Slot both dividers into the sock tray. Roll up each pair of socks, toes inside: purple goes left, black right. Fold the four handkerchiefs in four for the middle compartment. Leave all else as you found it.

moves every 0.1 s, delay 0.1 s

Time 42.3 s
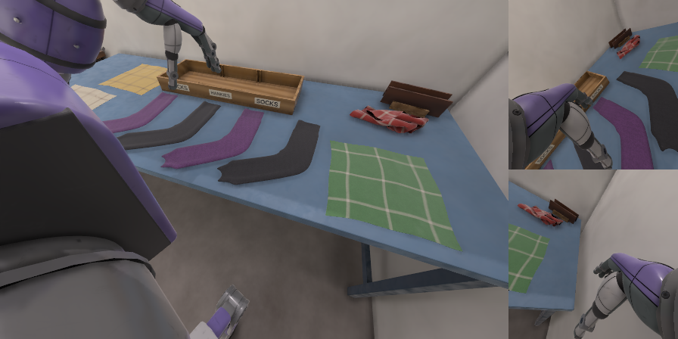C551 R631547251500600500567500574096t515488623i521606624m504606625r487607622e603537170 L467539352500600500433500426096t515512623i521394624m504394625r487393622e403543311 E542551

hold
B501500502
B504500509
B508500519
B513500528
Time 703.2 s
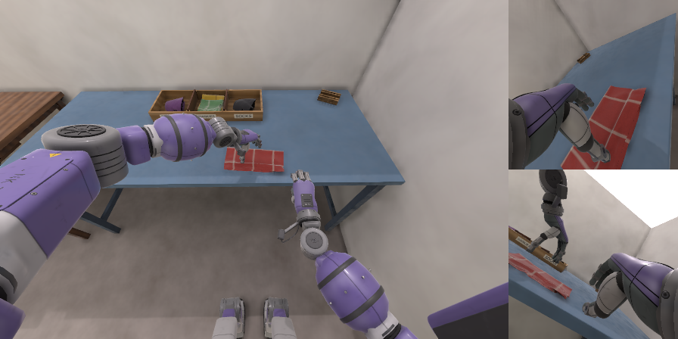C554 R536630330501565576501424565036t515521624i521572625m504573625r487574622e572600215 L496631369505600507435509424090t515506624i521401626m504401626r487400622e429555299 E500554

R503501498 L506521510496512503500t500502500m500498500r501498500
L503526505498512502500i500498500m500498500
Rt499500500i499500500 L500523502499509502500
L500515501500506501500
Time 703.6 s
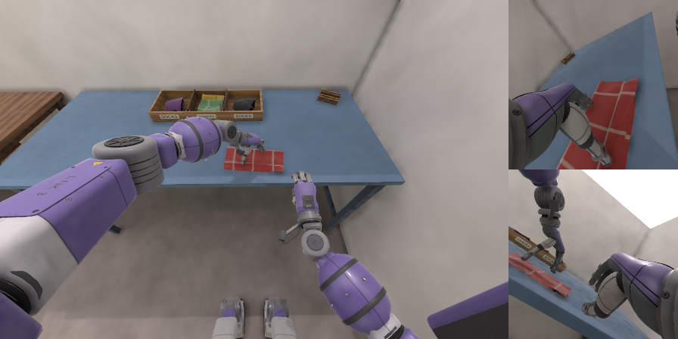C554 R537630330501565576501424565036t515521624i521572625m504572625r487574622e573599214 L498642372502600501422502437096t514508624i521398625m504398626r488398622e446563299 E500554

L500508501
hold
hold
hold
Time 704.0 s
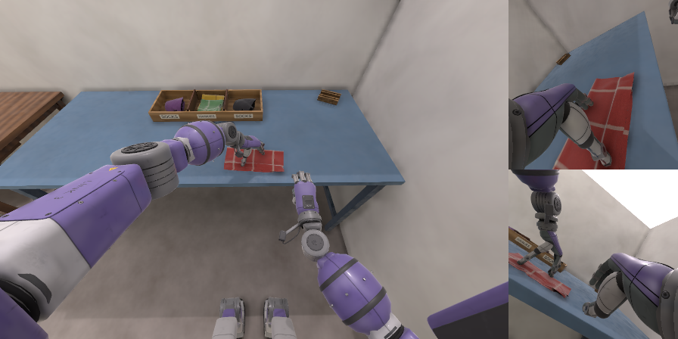C554 R537630330501564576501424564036t515521624i521573625m504572625r487574622e573599214 L498644372502600501421502439096t514508624i521398625m504398626r488398622e449564299 E500554

hold
L500501500
L500502500
L500502500
L500502500
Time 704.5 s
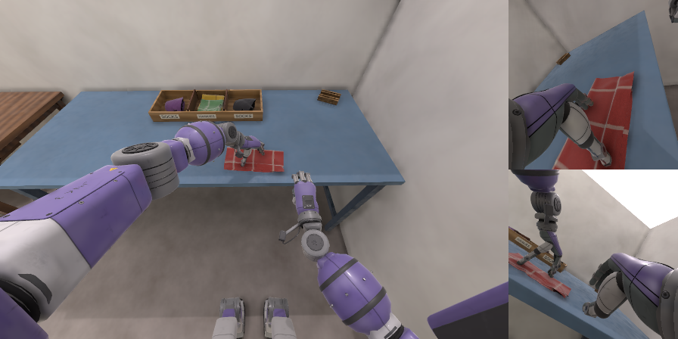C554 R537630330501564576501424564036t515521624i521573625m504572625r487574622e573599214 L498644372501600501421502439096t514508624i521398625m504398626r488398622e450565298 E500554

L500502500
L500502500500498500500
L500502500500495500500t501500500
L500502499500492501500
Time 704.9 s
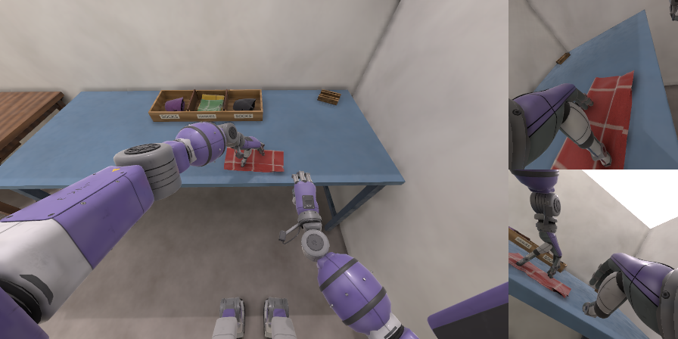C554 R537630330501564576501424564036t515521624i521573625m504572625r487574622e573599215 L498645372501600501422502437096t514509624i521398625m504398625r488398622e449565298 E500554

L500502499500489501500
R500500500 L500502499500487500500
L500502499500486500500
L501502498499485500500t502499500
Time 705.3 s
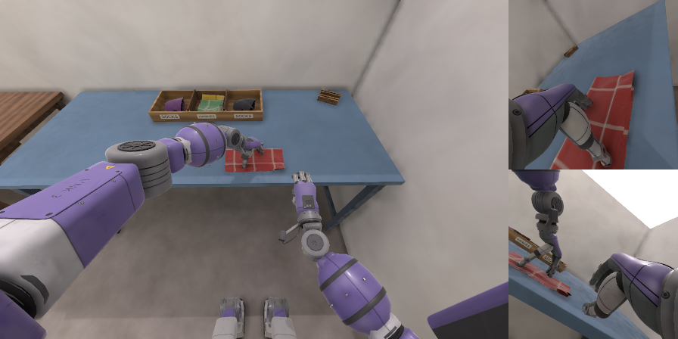C554 R537630330501564576501424564036t515521624i521573625m504572625r487574622e573599215 L498645372500600501434501425096t514509624i521398625m504397625r488398622e445562299 E500554

L500502498499485500500m500501500
L500502498500486500500
L500502498500486500500
L500502499500486500500m499502500
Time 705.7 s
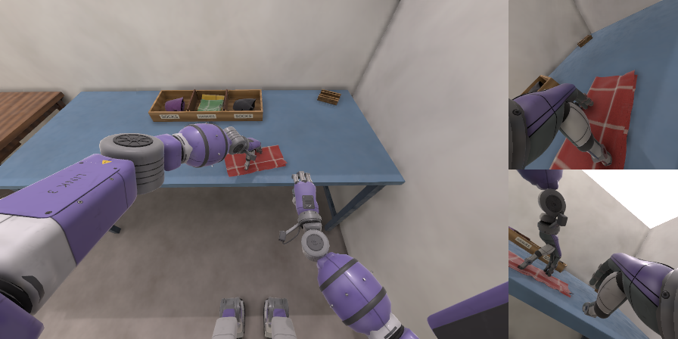C554 R537630330501564576501424564036t515521624i521573625m504572625r487574622e573599214 L499645371500600501451501413096t515508624i521398625m504397625r488398622e444561300 E500554

L500502499500486500500
L501501498500486500500
L501502498500486500500m500501501
L501502499500486500500
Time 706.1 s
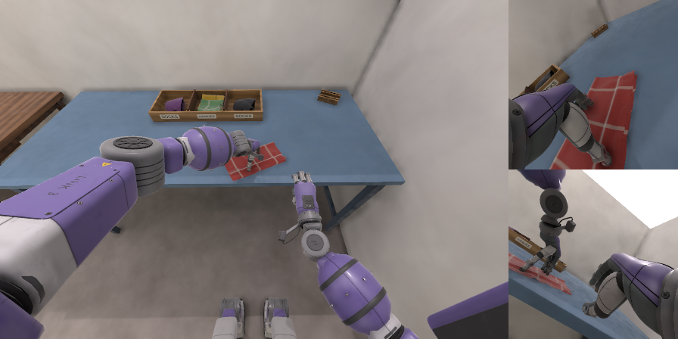C554 R537630330501564576501424564036t515521624i521573625m504572625r487574622e573599214 L499645371500600501467501406096t515509624i521398625m504398625r488398622e444562299 E500554

L501502499500486500500t501499500
L501502498500486501500
R500500500 L501502498499485500500t501497500
L501502498499486500500t501496501
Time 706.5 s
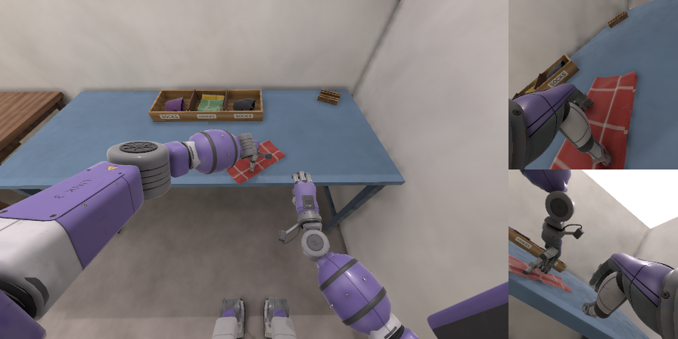C554 R537630330501564576501424564036t515521624i521573625m504572625r487574622e573599214 L500645370500600502490502401095t515508624i521398625m504397625r488398622e448565298 E500554

L500502498500486500500
L500503498500486500500
L501502498500486501500
L501502498499486500500t501499500
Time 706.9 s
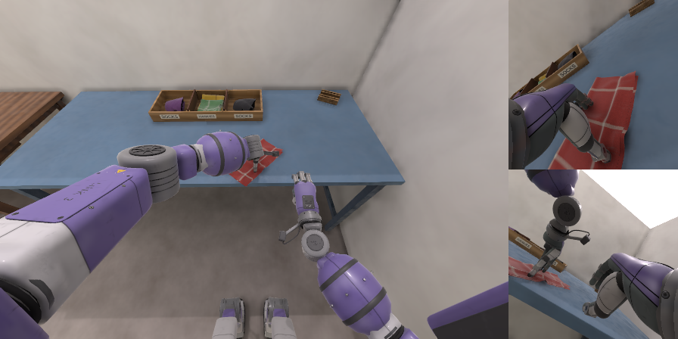C554 R537630330501564576501424564036t515521624i521573625m504572625r487574622e573599214 L500645370500600502508502400093t515505624i521398625m504398625r488398622e451566298 E500554

L501502498500486500500
L501503498500486500500
L501502498500485500500
L501502497500486500500
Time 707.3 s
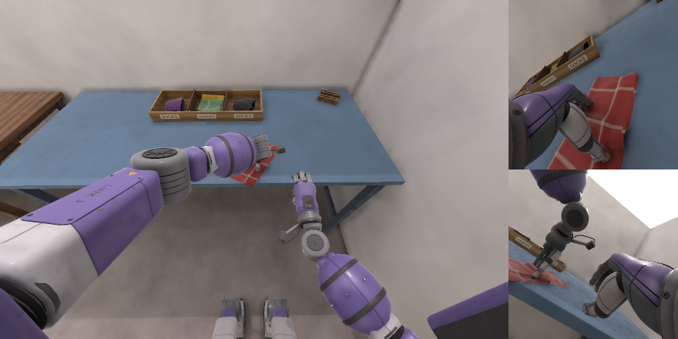C554 R537630330501564576501424564036t515521624i521573625m504572625r487574622e573599214 L500645369500600502528502404092t515505624i521398625m504398625r488398622e457567297 E500554

L501502497500486500500
L501502498499486500500m499501500
L501502498499486500500t502500500
L501502497500486501500
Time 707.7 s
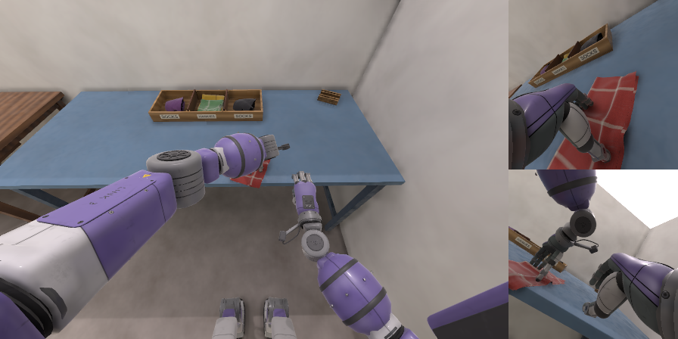C554 R537630330501564576501424564036t515521624i521573625m504572625r487574622e573599214 L501645369499600501550501413092t515505624i521398625m504398625r488398622e467567295 E500554

L501502497500487501500
L501502498500489500500
L501502499500492500500m500501500
L500502499500495500500
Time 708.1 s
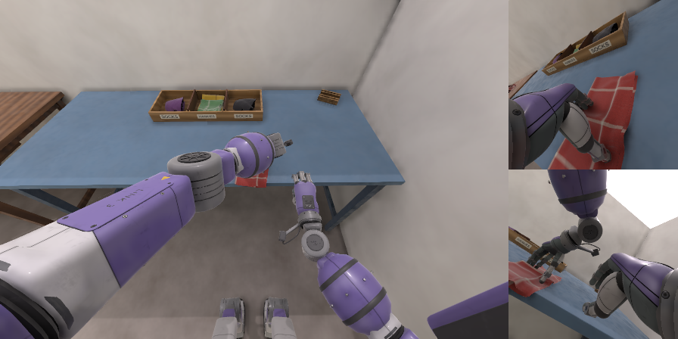C554 R537630330501564576501424564036t515521624i521573625m504572625r487574622e573599214 L501645368499600501564502423092t516505624i521398625m504398625r488398622e477565293 E500554

hold
L500501499
hold
Lt501499500
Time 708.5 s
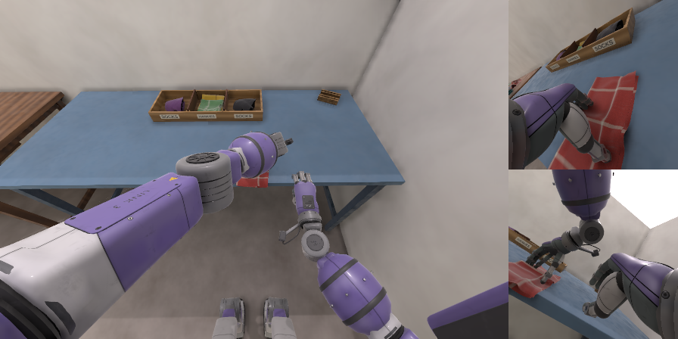C554 R537630330501564576501424564036t515521624i521573625m504572625r487574622e573599214 L501645368499600501566502425092t516505624i521398625m504398625r488398622e477565293 E500554

hold
Lt500499500
hold
L500502497
L500502493500500499500
L500501493
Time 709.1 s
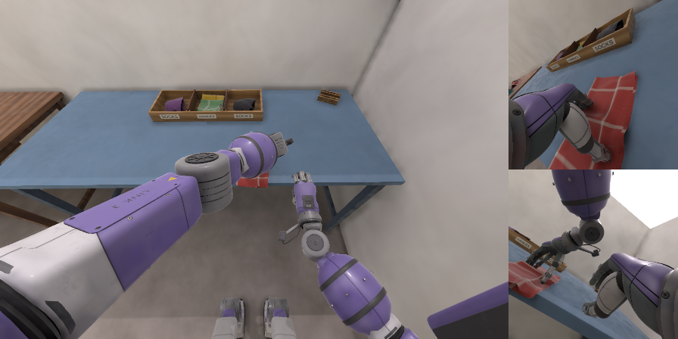C554 R537630330501564576501424564036t515521624i521573625m504572625r487574622e573599214 L501645367499600501566502425091t516504624i521398625m504398625r488398622e474566294 E500554

Lm501500500
hold
Lm500500501
hold
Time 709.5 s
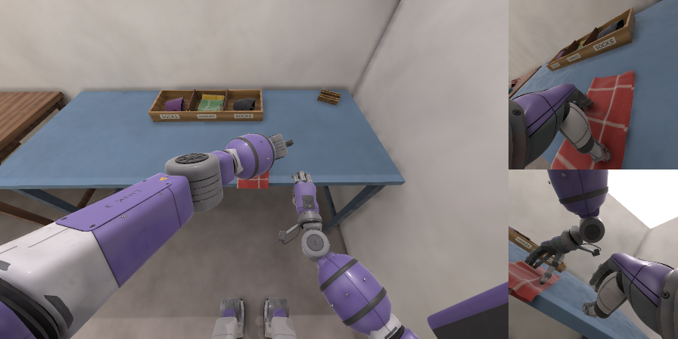C554 R537630330501564576501424564036t515521624i521573625m504572625r487574622e573599214 L501645366499600501566501425092t516504624i521398625m504398625r488398622e472567294 E500554

hold
R497500501 L500495500500504500500t499499501i500502500m500502500r500501500
R494501502 L500487500501507501500t499499502i500501500
R490501502 L498480499503511502500t499497501i500501500m500499500r500504500
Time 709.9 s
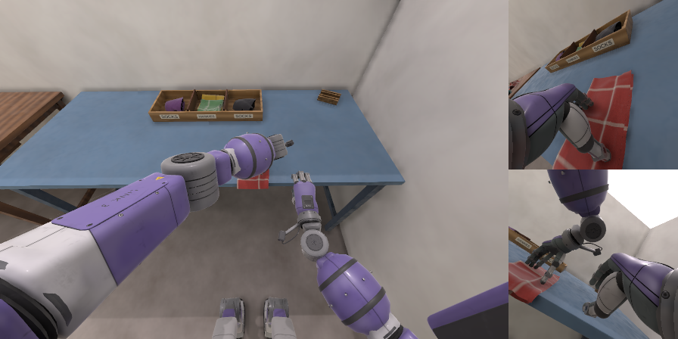C554 R535630330501564576501424564036t515521624i521573625m504572625r487574622e572600215 L501642366498600502562503422090t515504625i521400626m504399626r488399622e467567295 E500554

R489501502500499500500t500498500i500502500m500502500r500501500 L497478496504513502500t500492501i500501501m500499500
R490501502 L494484493506513503500t500502499i500502500m500502500r499500500
R493501502500498500500t500497500i500503500m500503500r500502500 L491491490508512503500t500502500m500501500r500502500
R495501501500497500500 L490496488508512503500t500496501i500505501m500503500
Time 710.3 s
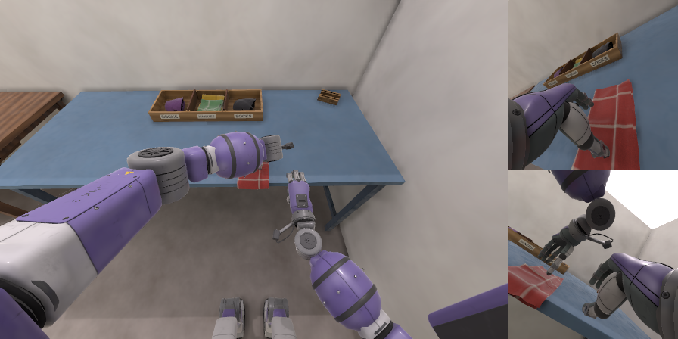C554 R531631331500564576500424564040t515520624i521574625m504574625r487574622e570600216 L499635364496599510547511413086t515501625i521401626m504399626r488401622e455566297 E500554

R495501501t500497500i500502500m500502500r500503500 L489496487509512503500t500499500i500502500m500504500e469499499
R494501502500498500500m500502500 L490496487509511503500t500501499i500502500r500501500
R494501502500498500500t500498500i500502500m500502500r500503500 L489496488509511503500t500503499i500498499m500499500r500502500
R494501502500498500500t500498500i500502500m500502500 L489497488509512503500t500494500i500503500m500502500
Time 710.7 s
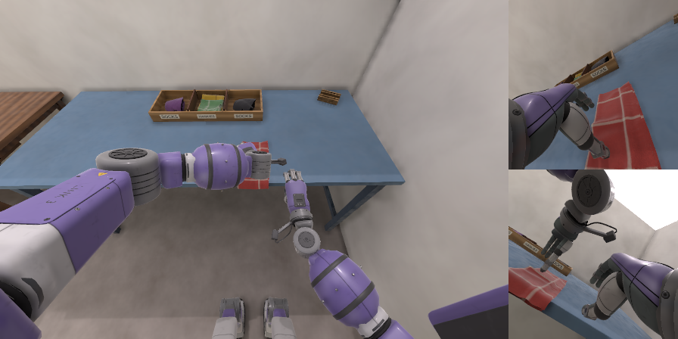C554 R529631332497564576497423564045t514517624i521577625m504577625r487578622e570601217 L494633358494596527528528408083t515501625i521404626m504403626r488404622e438566296 E500554

R494501501500498500500t501498500i500502500m500502500r500502500 L489497487509512503500t500499500i500503500m500504500r500502500
R494501501500498500500t501497500i500502500m500502500r500502500 L489497487509511503500t500498500i500501500m500502500
R494502502500497500500i500502500 L490498488509511502500t500502499m500501499
R492504502501496501500t500499500m500501500 L493501487510511500500t500502500r500503500
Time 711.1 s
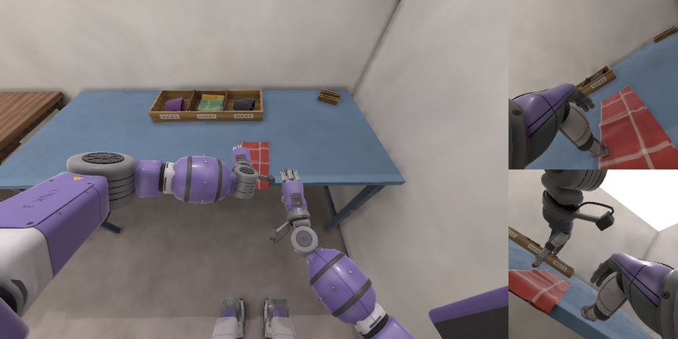C554 R526632332495564576495423564051t515514624i521579625m504580625r487580622e570601219 L489631353496591541511542410078t515499625i521406626m504405625r488406622e427566293 E500554

R490505502501496502500 L495505486510510498500t500496500i500503500m500502500r500505500e484503492
R488506503501496503500 L496507485511508497500t500499500i500500499m500503501r500501500e488506491
R488507503501495504500t500501500i500499500 L498508485511508496500t500497500i500505500m500506501r500504500e491509489
R487507503501494504500 L498510484511509496500t500498500m500505500r500504500
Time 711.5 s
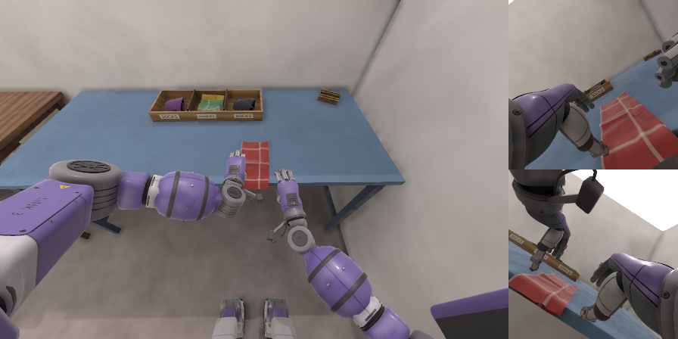C554 R520634334487562577494422562051t515514624i521580625m504580625r487580622e571601224 L488633347507583556500556417074t515497625i521407625m504409626r488409622e421569289 E500554

R487507502500495503500t500501500r500499500 L498510485511508496500t500495500i500505500m500505500
R488507502501495503500m500499500 L498510485512508496500t500498500i500504500m500505500r499504500
R487507503501495503500 L499509485512509495500t500496500i500506500m500505500r499504500
R488508503501495503500 L499509486511509495500m500505500r500504500
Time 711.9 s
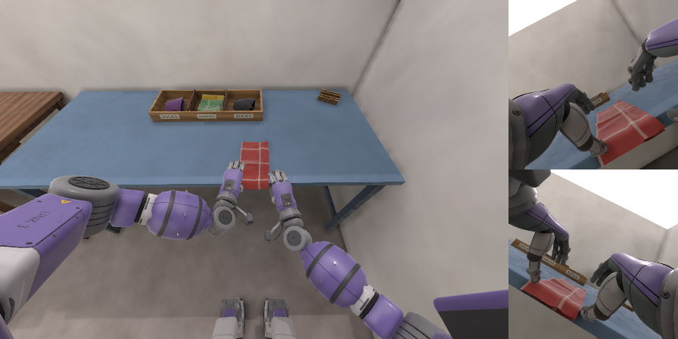C554 R515637334479561577493421561050t515514624i521579625m504580625r487580622e572601228 L488637342518573566495568427065t515494625i521413626m504414626r487414622e419573284 E500554

R488508503501495503500 L498510486511508496500t500495500i500504500m500505500r500505500
R490510502503496503500 L498513487512507497500t500497500i500504500m500504500r500504500e509513492
R492514502506497502500t500499500i500501500m500501500r500501500 L499515491513505497500t500497500m500502500r500502500e516517493
R496519502510498501500 L500519496514503498500t500497500
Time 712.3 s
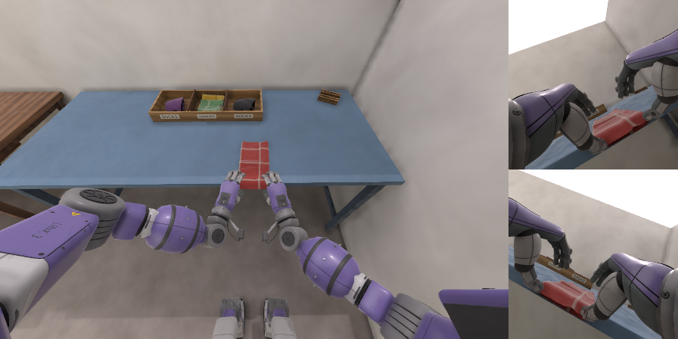C554 R510642336471555578493417556050t515514624i521579625m504579625r487580622e571601237 L487642336531557577492582443054t515489625i521419626m504420626r487420622e422580280 E500554

R498523502513499500500m500502500r500502500 L500524499515501500500i500502500r500499500
R499520506515500500500t500499500i500501500m500501500 L501521506515500500500t500499500i501500500m500499500
R500517511514500500500t500501500i500499500m500499500r500499500 L501517511513500500500t500497499i500503499m500502499r500502500
R500511512509500499500t500506500i500497500m500498500 L499510512509499500500t500490499i500506499m500504499
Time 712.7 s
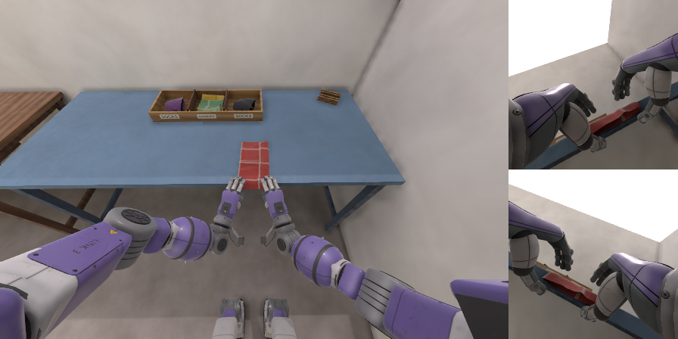C554 R509649339470537588493407537051t515514624i521580625m504580625r487581622e558601250 L488650338533538586491592463051t515486625i521421625m504420625r487419622e438591273 E500554

R501505509504500499500t500502500i500498500m500498500r500497500 L498504510505499501500t500496500i500503500m500504500r500504500
R501503505t500502500r500496500 L499502506t500497500i500502500m500501500
R501502502500500500500t500507499i500495499m500497499r500495500 L500502502t500492499i500505500m500503500r500505500
R500502500t500503500i500495500m500495500 L499502500500499500500t499500500i500500501m499500500
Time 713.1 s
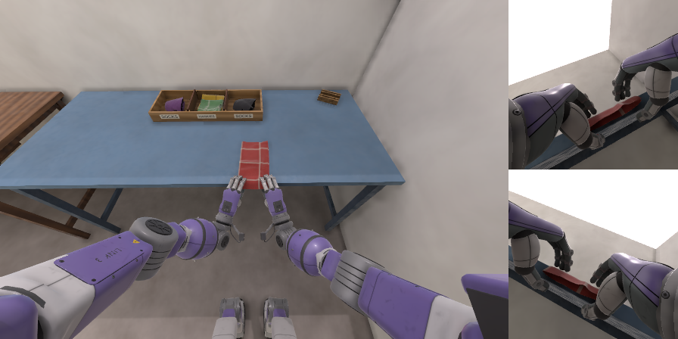C554 R509651341470534589492406533046t515517624i521578625m504579625r487577622e553601255 L488651341532534588491594467042t515481624i521425625m504424625r487423622e444593270 E500554

Rt500504500i500497500m500498500 Lt500494499i500503500m500503500
R500501500t500510499i500494500m500497500 Lt500503500i500499500
Rt499500500i500499500m500499500
Rt500504500i500496500m500497500r500498500 Lt500501500i500501500m500499500r500502500
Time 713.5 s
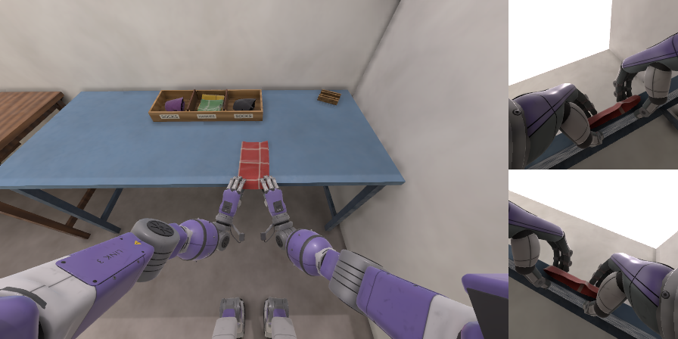C554 R509651341470534589492406533032t515526624i521571625m504574625r487575622e552600255 L488651341532534589492594467036t515477624i521427625m504427625r487426622e445594270 E500554

Rt500495501i500502500 Lt500495500i500504500m500501500r500505500
Rm500499500 L500501500t500500501i500501500r500500499
Rt500497500 Lt500496500i500503500m500502500r500504500
Rt500499500 Lt500503500i500499500r500498500
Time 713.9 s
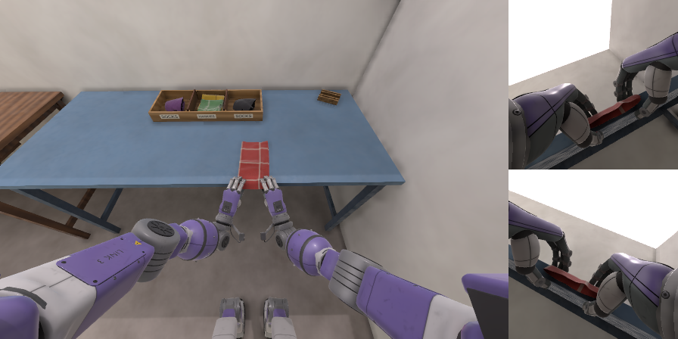C554 R509651341470534589492406533036t515522624i521572625m504572625r487573622e552600255 L487652341532534589491594467034t515477624i521428625m504427625r487429622e445594270 E500554

Lt500502500
Lr500497500
Lr500499500
R501500500t500501500r500498500 L500499500499500500500t500499500i500501500r500504500
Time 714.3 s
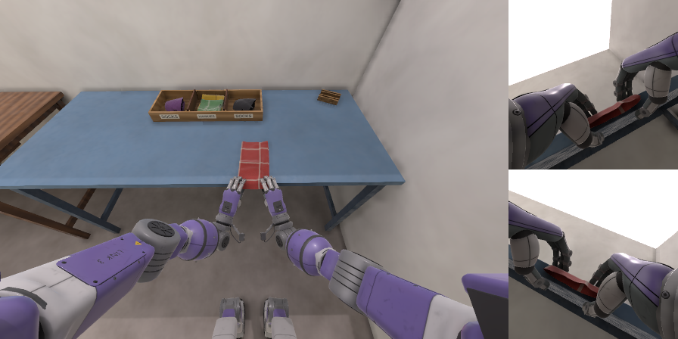C554 R509651341470534589492406533036t515521624i521572625m504572625r487573622e552600255 L487652341532534589491594467036t515478624i521428625m504428625r487427622e445594270 E500554

R501499500497500500500t500506499i500498500m500499500 L500497500497500500500t500492499i500505499m500502500r500506500
R500497500494500500500t500502500i500499500r500497500 L500496501495500500500t500497500i500504500m500504500r500503500
R500496499494500500500t500501500r500496500 L500495501494500500500t500496500m500501500r500503500
R500496499494500500500t500506499i500497500m500498500 L500495500494501500500t500495499i500503499m500502499r500504500
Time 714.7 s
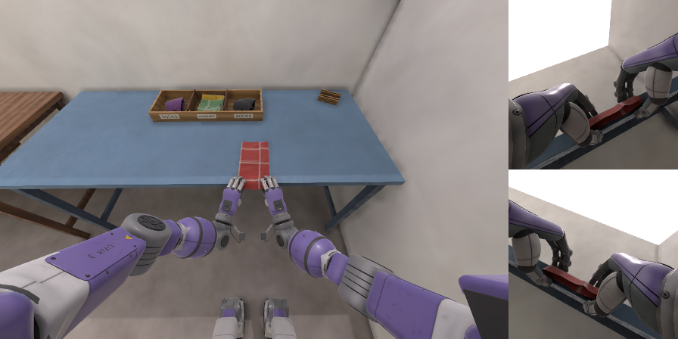C554 R509650341470540587492408539032t515524624i521571625m504572625r487569622e558601252 L488650341531540586491592461028t515474624i521431625m504430625r487432622e438591273 E500554

R500495500494500500500t501513497i500493499m500496499r500497500 L500495500494501500500t501493498i500504499m500502499
R500495499496500500500t500500501i500499500m500499500r500497500 L500495500496500500500t500494499r500503500
R500495499498500500500t500497501i500497500m500496500 L500495500498500500500t500495499i500502500m500502500
R500495499499500500500t500497501i500498501r500497500 L499496500499500500500i500502500
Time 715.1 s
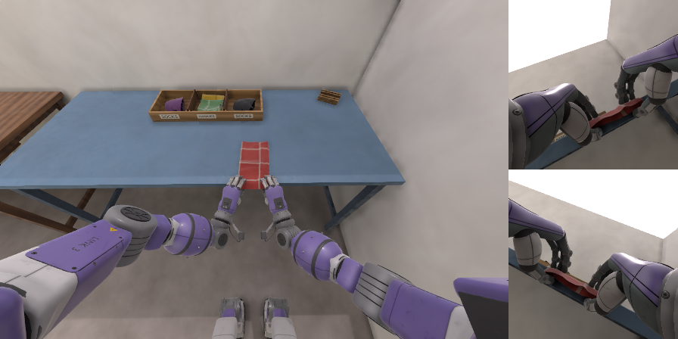C554 R509649341470545584492411545026t515527624i521568625m504569625r487566622e563601249 L488649341532545583491589455021t516470623i521435624m504432624r487436622e433588275 E500554

R500497498t500498500m500496500 L500497499t500494499i500503500m500502500r500501500
R500498499i500496500m500496500r500496500 L500497499t500497499i500502500r500502500
R500498499i500495500m500496501 L500497499t500498500i500502500m500502500
R500498499i500494500m500496500r500496500 L500497499t500498500m500502500r500502500
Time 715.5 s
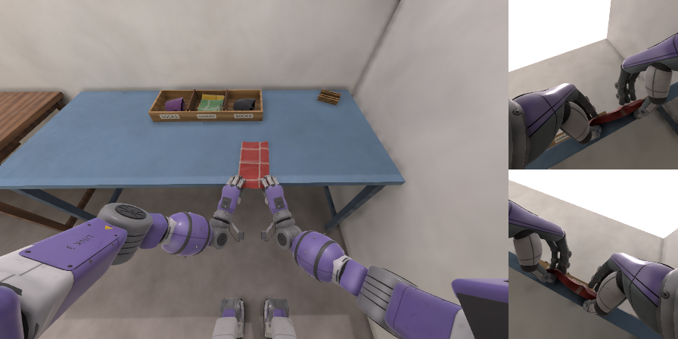C554 R509647340470546584492411546023t515525624i521563625m504563625r487561622e565601247 L488647340532546583491589454013t516464622i521438624m504434624r487438622e431586276 E500554

R500498498m500495500 L500498499i500502500
R500497498499500500500t500506499i500498499m500499499r500496500 L500498499499500500500t500497500i500502500m500502500r500502500
Rt500502500i500498500m500499500 L500498499i500502499m500502500r500502500
R500498499t500505500i500495500m500496500r500494499 L500498499t500497499i500503499m500503500r500502500
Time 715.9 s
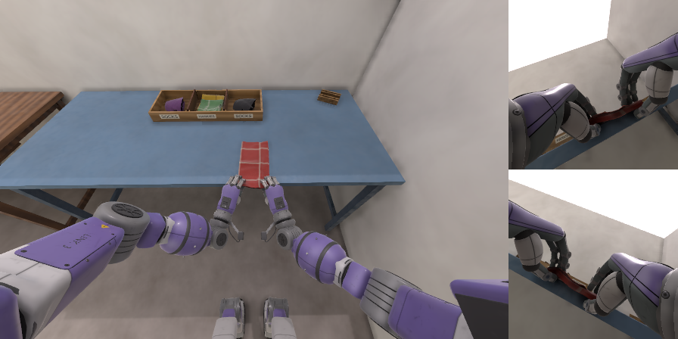C554 R509646340470546583492412546016t515528624i521558625m504560625r487557622e566601246 L488646340532547583491588454008t516462622i521440624m504437624r487440622e429586277 E500554

R500498499499500500500t500504500i500496500r500494499 L500498498499500500500t500497499r500502500
R500498499t500505500i500494500m500495500r500494500 Lt500497499i500502500m500502500
Rt500505500i500495500m500495500r500495500 Lt500497499i500502500
Rt500505500i500494499m500495500r500495500 Lm500501500r500501500
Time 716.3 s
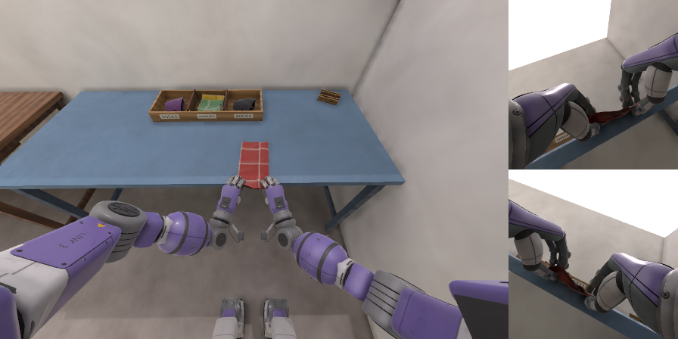C554 R509646339470547583492412547007t515532624i521553626m504555625r487551622e567601245 L488646339532547582491588453003t516459621i521443624m504439624r487442622e428585277 E500554

Rt500505500i500494498m500495500 Lt500497500i500502500m500502500r500502500
Rt500505500m500495500 Li500502500
Rt500506500i500497499m500495500 Lt500496499i500503499
Rt500507499 Lt500495499i500504499m500502500r500502500
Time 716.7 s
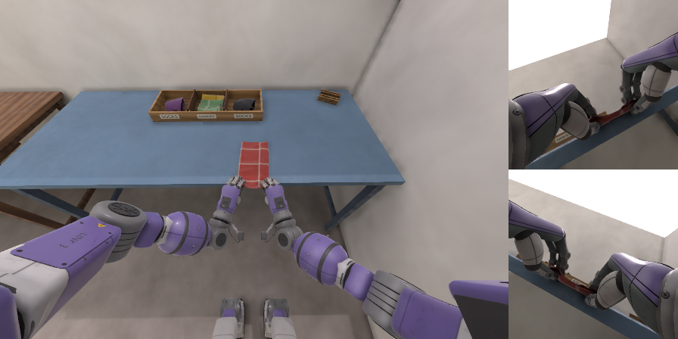C554 R509646339470547583492412547000t515535625i521549625m504550626r487547622e567601245 L488646339532547582491588453000t516457622i521443624m504441624r487443622e428585277 E500554

Rt500507498m500497498 Lt500494498i500505498m500503499
Rt501515495i499492497m501494497
Rt502522491i498488495m501492495 Lt501494497i499506498r500502500
Rt503523491i498487495m501491496 Lt501494498
Lm500501500
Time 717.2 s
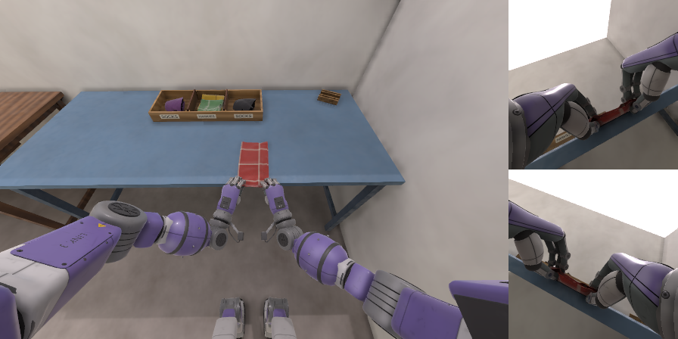C554 R509645339470547583492412547000t514538625i519551626m504550626r487547621e567601245 L488646339532547582491588453000t516457622i521443624m504444624r487446622e428585277 E500554

hold
L500499500m500501500
R500496501498500500500 L500494501499500500500t501493497i500507498
R500489503496500500500 L500487503497500500500t501492497m500501500
R500480504495500500500 L499480505494500500500i500508498
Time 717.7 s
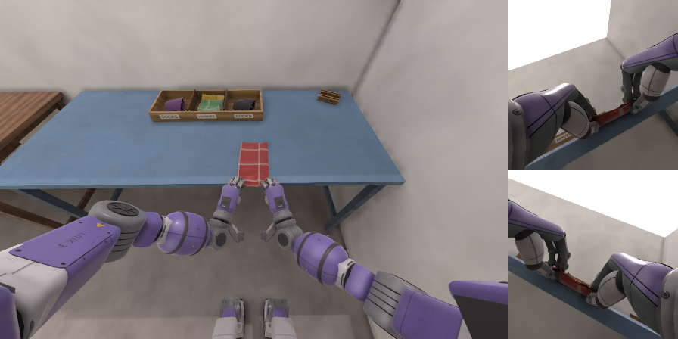C554 R509644339470549582492413549000t513537625i518551626m504549626r487547621e569601244 L488644339532548581491587452000t515457622i521443625m504444624r487447622e426583278 E500554

R500473505493500501500i501486494 L499474506493500500500t501491497m500502500
R501469506492500500500 L500470506492500500500t501490496i499508497m500502499r500501500
R500470506492499500500 L500469506492500500500t501488496i499509497m500503499
R500472506493500500500 L500472506493500500500t502487495i499510496e482477508
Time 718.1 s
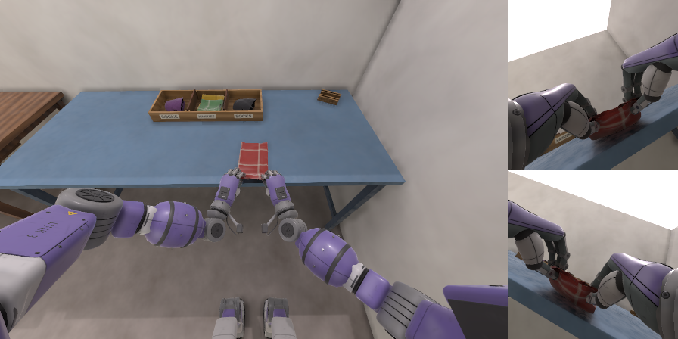C554 R509633342470558576492419558000t514538625i519551626m504548626r487547621e572601237 L488633342531557576491581442000t515457622i521444625m504446624r487447622e415574281 E500554

R500474506494500499500e487505484 L500475507493500501500
R500476506495500498500e502499500 L500478506493501502500t502486494i499511496m500503499r500501500
R500471507494500499500e523491521 L500473507493501502500
R500471507492499498500e534483534 L500471508492500501500
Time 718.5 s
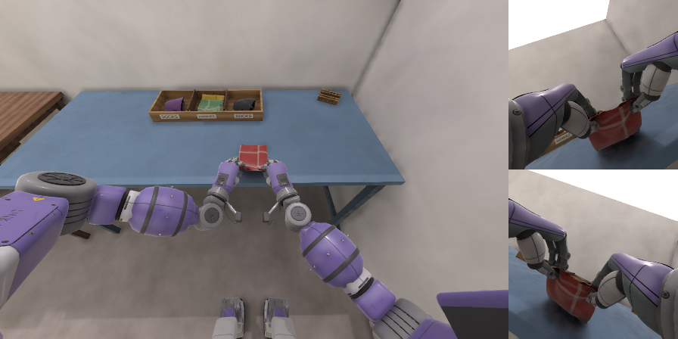C554 R509621344470565570491425565000t514538625i519551626m504548626r487547621e573600238 L488622344531566569489574434000t515456622i521444625m504446624r487448622e409564285 E500554

R500473507490499498500e531480536 L500471508492500501500i500512496
R500472507490500498500 L500470508492501502500
R500471507490499498500 L500470507491501502500
R500471507491499498500 L500470507491501502500m500503499r500501500
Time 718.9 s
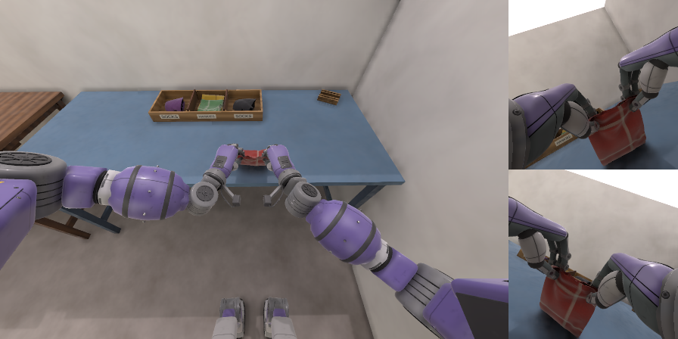C554 R509609347472574561489435575000t514538625i519551626m504548626r487547621e584592252 L488609347529575560487565425000t515457623i522444625m504446624r487449622e404553287 E500554

R500470507492499498500 L500469507492500502500e494471507
R500471506493499498500m501493496 L500470506493500502500e496471507
R500470506493500499500 L500471506493501502500e496472505
R500470506493500499500 L500470506493501501500t502485494e497472504
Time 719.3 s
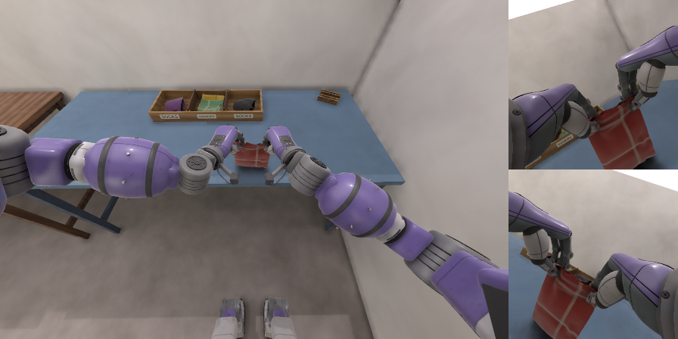C554 R509596349474582551486444582000t514538625i519551626m504548626r487547621e588584264 L488596350527582550485555418000t515457623i522444625m504447624r487449622e402541289 E500554

R500470506493499499500 L500469506494500501500e498471504
R500469506493499499500 L500469506494500502500
R500469505493500498500 L500470506493500502500m500503499
R500469505493500498500 L500470505493500501500
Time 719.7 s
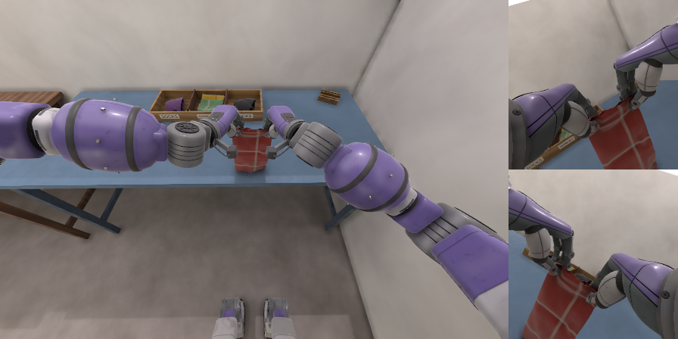C554 R509583351475587542485453587000t514538625i519551626m504548626r487547621e587576275 L488583352526587542483546413000t515456623i522444626m504447624r487449622e401528291 E500554

R500470504495500499500e498480520 L499470504495500501500e500472499
R500470503 L499470503i498512495r500501500e500474498
R500472502499500500500 L500472501499500500500
R500475501 L500475500
